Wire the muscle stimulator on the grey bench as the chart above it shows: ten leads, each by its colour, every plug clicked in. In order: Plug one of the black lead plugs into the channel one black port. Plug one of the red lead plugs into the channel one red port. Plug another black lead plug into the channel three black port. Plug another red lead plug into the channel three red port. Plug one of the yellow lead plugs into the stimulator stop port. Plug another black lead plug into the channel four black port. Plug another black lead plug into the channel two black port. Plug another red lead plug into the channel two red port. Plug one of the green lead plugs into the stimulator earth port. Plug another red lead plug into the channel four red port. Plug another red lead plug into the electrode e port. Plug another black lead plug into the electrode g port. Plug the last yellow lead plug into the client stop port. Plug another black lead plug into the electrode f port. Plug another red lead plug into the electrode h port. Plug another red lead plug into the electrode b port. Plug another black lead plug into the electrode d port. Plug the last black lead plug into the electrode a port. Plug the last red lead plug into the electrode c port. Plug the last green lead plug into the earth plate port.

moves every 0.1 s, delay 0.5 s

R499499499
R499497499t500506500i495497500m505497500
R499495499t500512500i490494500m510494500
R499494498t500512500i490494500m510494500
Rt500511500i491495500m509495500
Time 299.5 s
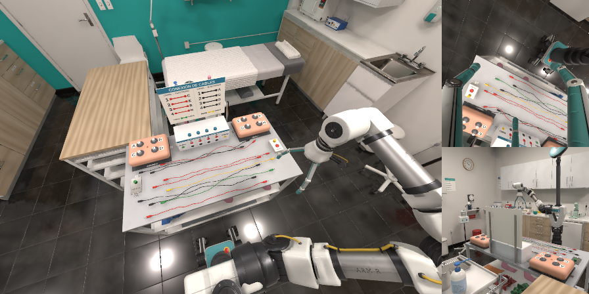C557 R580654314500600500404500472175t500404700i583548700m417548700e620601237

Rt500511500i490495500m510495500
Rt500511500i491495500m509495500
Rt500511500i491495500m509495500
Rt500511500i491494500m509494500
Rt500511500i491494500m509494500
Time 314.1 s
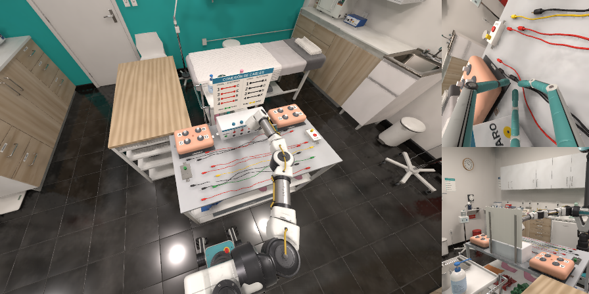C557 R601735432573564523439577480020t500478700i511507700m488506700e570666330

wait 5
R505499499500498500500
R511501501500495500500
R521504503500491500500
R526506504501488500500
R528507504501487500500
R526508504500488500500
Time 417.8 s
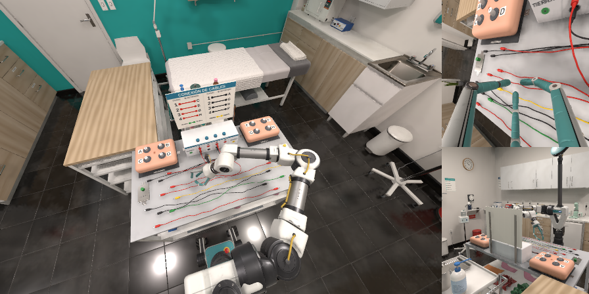C557 R454721328436576500576564499026t500481699i517510700m483510699e589656323

R484521480
R489515486
R493508491
hold
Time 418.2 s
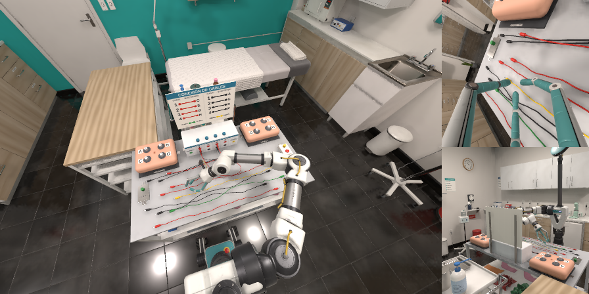C557 R446728318429568482566573516026t500481699i517510700m483510699e585671324

hold
hold
hold
hold
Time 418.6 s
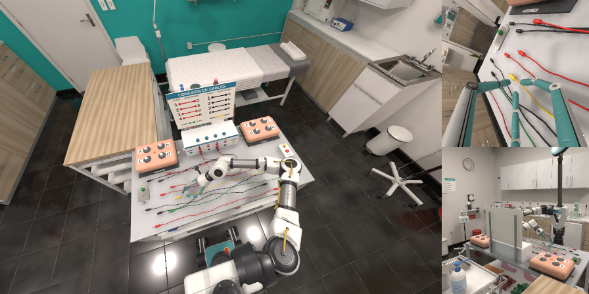C557 R441735312427564476561577520026t500481699i517510700m483510699e582677325

hold
hold
hold
R500500499
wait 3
Rt500497501i496497500m503498501
hold
Rt500498500i496497500m504497500
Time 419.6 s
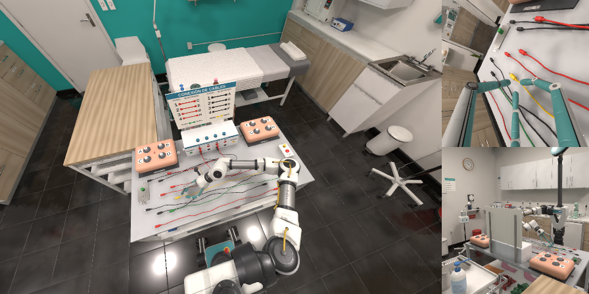C557 R441736312427564476561577520026t500481699i517510700m483510699e582678325

Rm503498500
hold
Ri499500500m501499500
hold
hold
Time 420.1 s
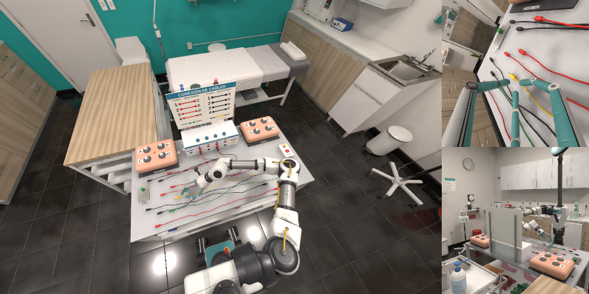C557 R441736312427564476561577520023t500478700i513507700m486508700e582678325

hold
R495501497
R490503495
R482506493
R476509491e478504507
R476510491e477504507
R479511492500500500500e481505505
R486510494e488507503
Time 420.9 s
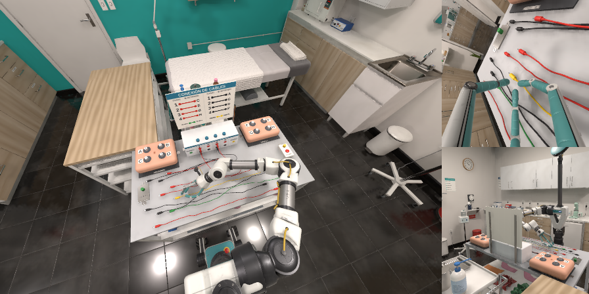C557 R440736312427564476561577520020t500478699i511507700m488507700e580678325

R492510497e494508500
R496508498e498507499
R498506498e500506499
Re501504499
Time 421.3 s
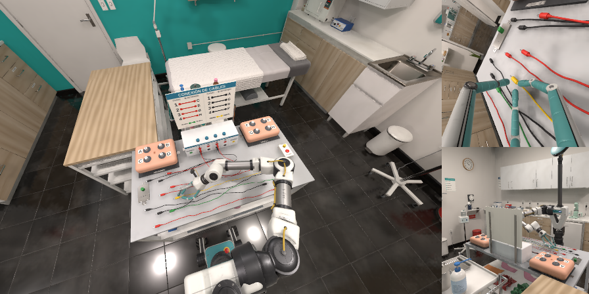C557 R434739309427564476561577520020t500478699i511507700m488507700e573679327

hold
hold
Ri497499500m505499500
Ri497499501m504500501
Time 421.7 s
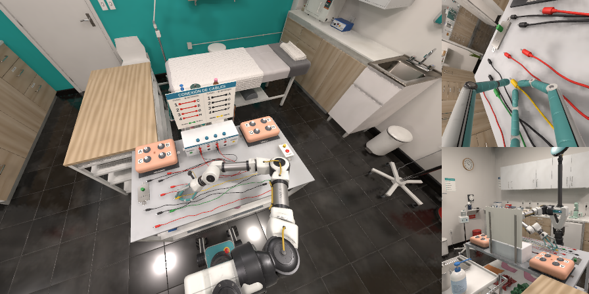C557 R431743309427564476561577520020t500478699i511507700m488507700e571681328

Ri497499501m504500501
Ri496499501m505499500
Ri495499500m506499499
R499500499i493498498m508498497
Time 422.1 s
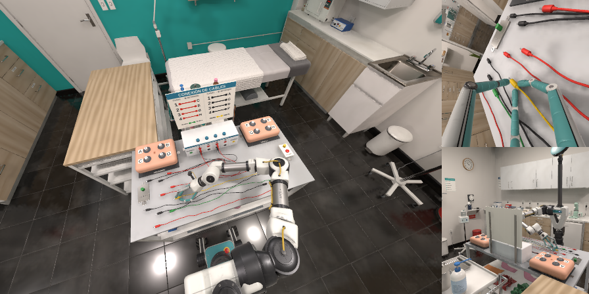C557 R431743308427564476561577520019t500478699i511506700m488506700e571681328

Ri492499497
hold
Ri491500497m508499497
Ri491501497
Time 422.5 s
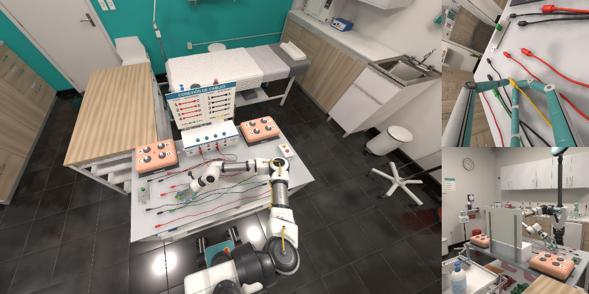C557 R431743308427564476561577520015t500478699i509504701m492505701e571681328

Rm509499497
hold
hold
R499498499
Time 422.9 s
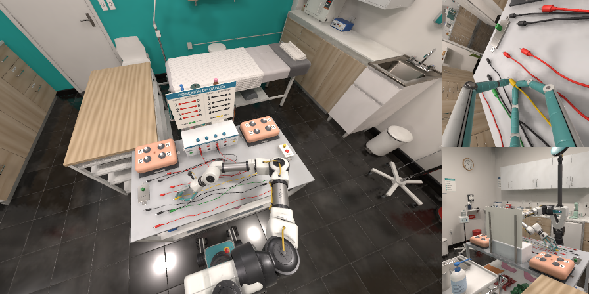C557 R431743308427564476561577520014t500478699i508504701m492504700e571681328

R500495499
R501489503
R503483509
R509476520500503500500
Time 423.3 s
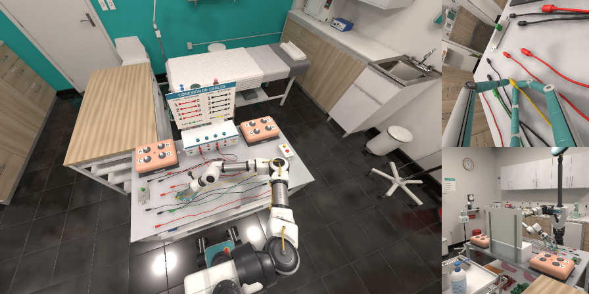C557 R431743308427564476561577520014t500478699i508504700m492504700e571681328

R514471528500506500500
R516472528500509500500
R514477522500509500500
R509486513500507500500
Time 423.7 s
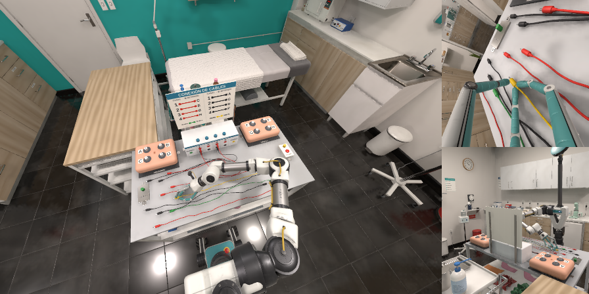C557 R431742309427564476561577520014t500478699i508505700m492504700e572680328

hold
hold
hold
hold
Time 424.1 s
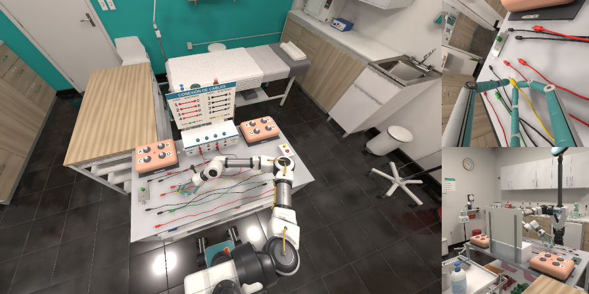C557 R435733318426564481562577516014t500478699i508505700m492504700e578675327

R503496503500502500500
R509492509500506500500
R519485518500512500500e522480493
R529479526500517500500e532473488
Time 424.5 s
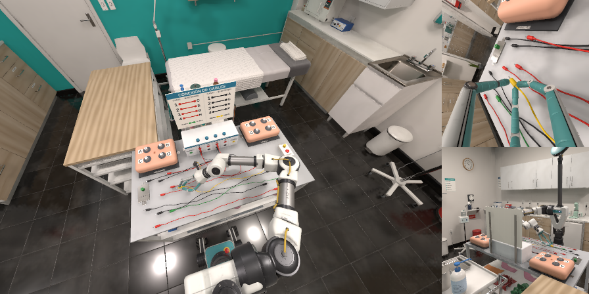C557 R437731321425564484563577513014t500478699i508505700m492504700e579673326

R537475533500522500500e537468484
R542476536500524499500e541471480
R546477537500525499500e541474477
R548479537500525499500e539478475
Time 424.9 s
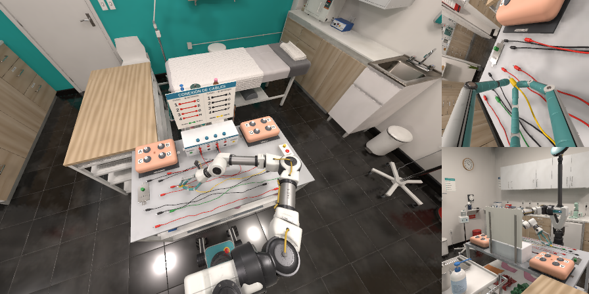C557 R440729324424564488563577509014t500478699i508505700m492504700e583671325

R549481537500526500500e537482474
R550484536500526500500e536486473
R551487536500526499500
R551488536500526499500
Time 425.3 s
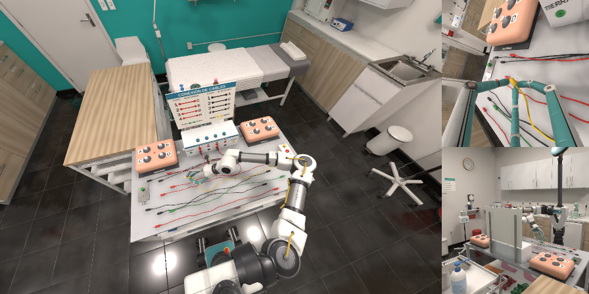C557 R453722337424564508564577493014t500478699i508505700m492504700e595660320

R551491536500526499500
R552493536500526499500
R552497536500526499500e522500479
R552499536501526499500e517500482
